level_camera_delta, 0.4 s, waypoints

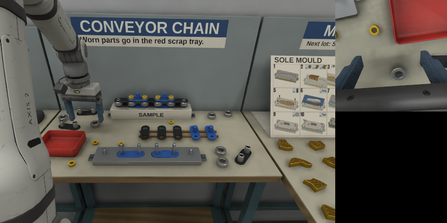R -267 372 596, 1 100 0, -100 1 8, 89. Camera 457, 1 50 87, 100 -2 0

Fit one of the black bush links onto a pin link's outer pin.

R399538564500508500500
